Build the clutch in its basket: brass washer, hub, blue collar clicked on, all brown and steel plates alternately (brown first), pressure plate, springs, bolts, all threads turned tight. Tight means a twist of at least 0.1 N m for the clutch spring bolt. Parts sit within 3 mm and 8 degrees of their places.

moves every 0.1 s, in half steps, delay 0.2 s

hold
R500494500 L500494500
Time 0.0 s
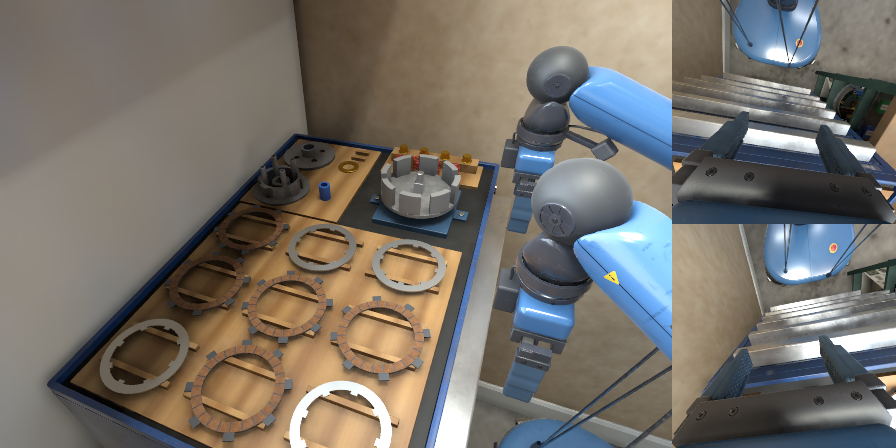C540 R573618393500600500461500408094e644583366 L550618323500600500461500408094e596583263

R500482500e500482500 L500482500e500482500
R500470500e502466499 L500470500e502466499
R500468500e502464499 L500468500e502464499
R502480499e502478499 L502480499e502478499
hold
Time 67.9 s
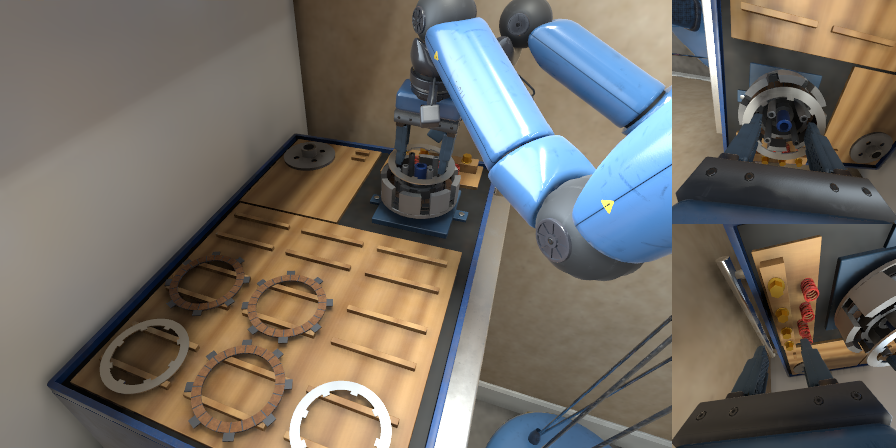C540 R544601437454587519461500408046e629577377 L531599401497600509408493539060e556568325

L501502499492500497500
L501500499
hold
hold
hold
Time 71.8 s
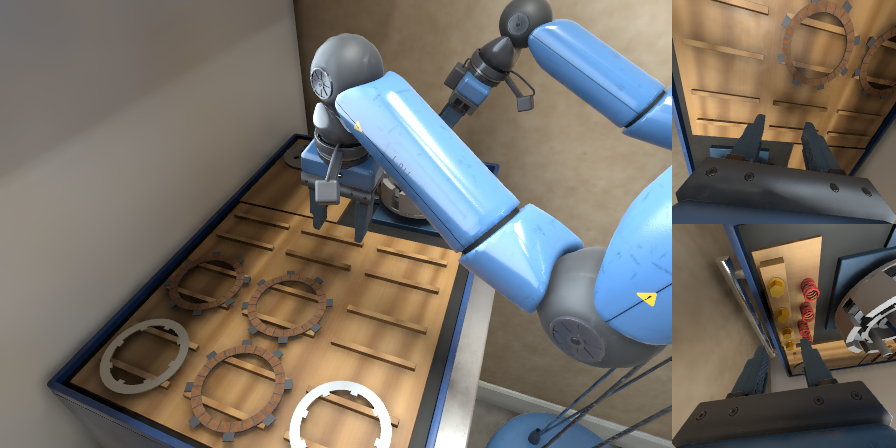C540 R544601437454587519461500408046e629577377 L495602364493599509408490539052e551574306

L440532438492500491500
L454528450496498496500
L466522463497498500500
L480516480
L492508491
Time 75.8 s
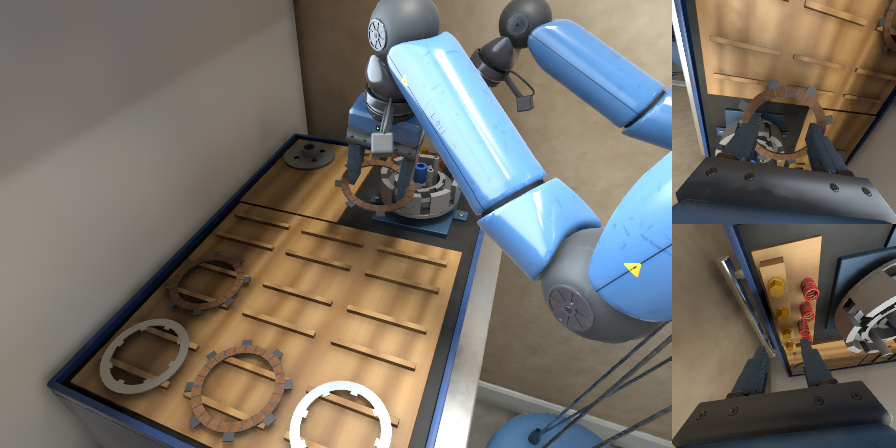C540 R544601437454587519461500408046e629577377 L513592383490598517409484537063e554573312

L554504556496500493500
L541518541493500493500
L527530527492500494500
L514536514490500496500
L506536506487500496500
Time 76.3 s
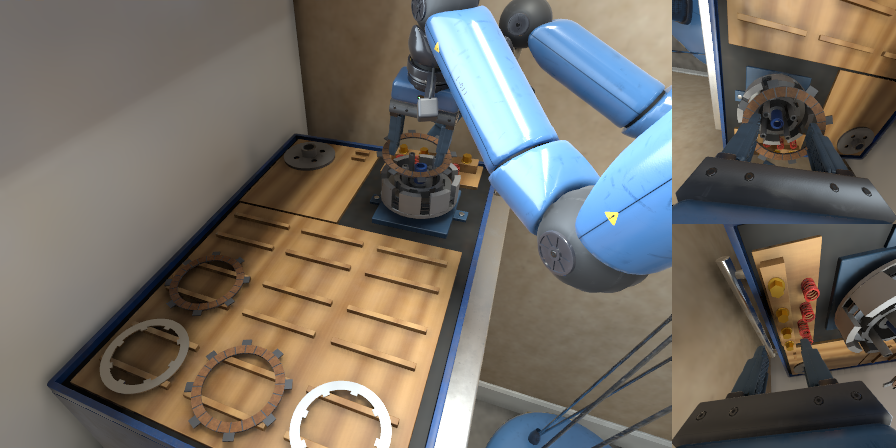C540 R544601437454587519461500408046e629577377 L529592399494599515408489538063e556569323

L503528500487500496500
L500516500490500496500
L500506500490500496500
L500502500492500497500
L500500500496502499500
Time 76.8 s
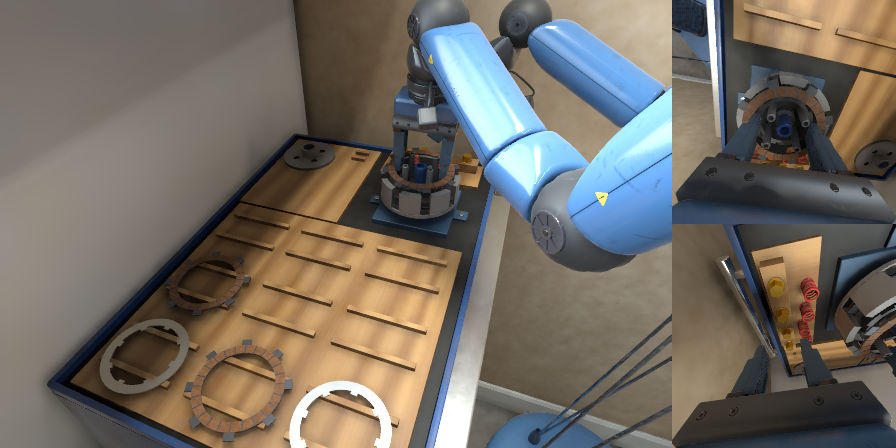C540 R544601437454587519461500408046e629577377 L531601401499600504408497539063e556567327

hold
hold
hold
hold
L500506500
L500510500499498501500
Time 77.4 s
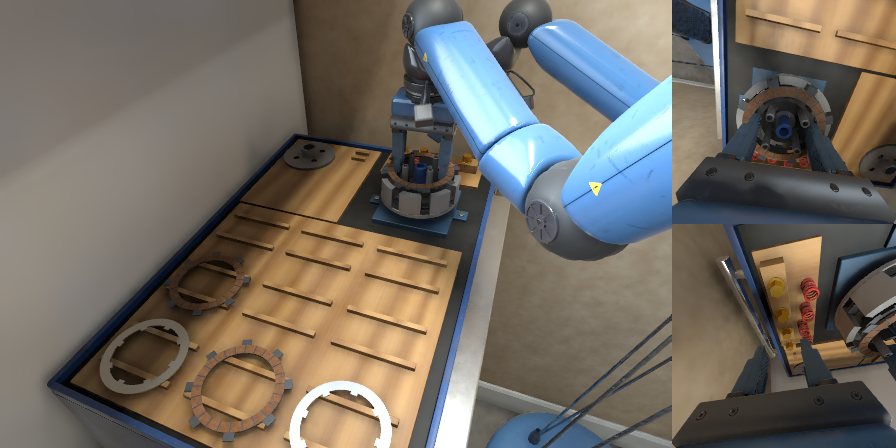C540 R544601437454587519461500408046e629577377 L531601401500600500408500539063e555566329

L501512499
L500510500500500500500
hold
L500500500
L500498500500500500493
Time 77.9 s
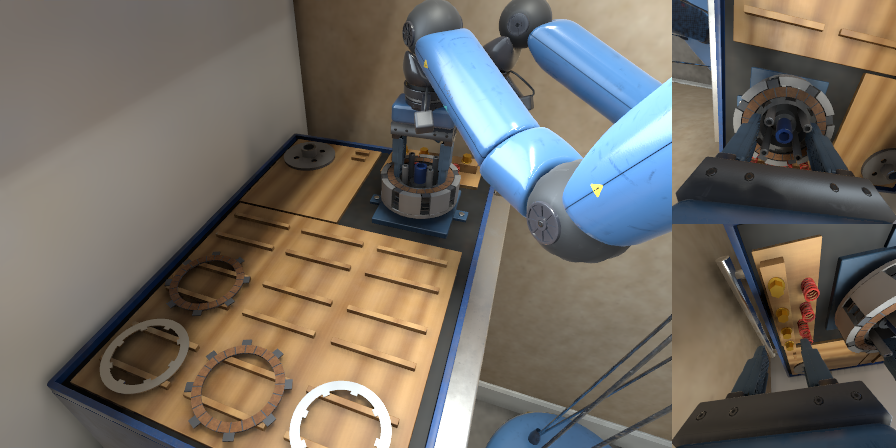C540 R544601437454587519461500408046e629577377 L531604401500600500408500539063e555567329

hold
hold
L501500499500500500504
hold
hold
hold
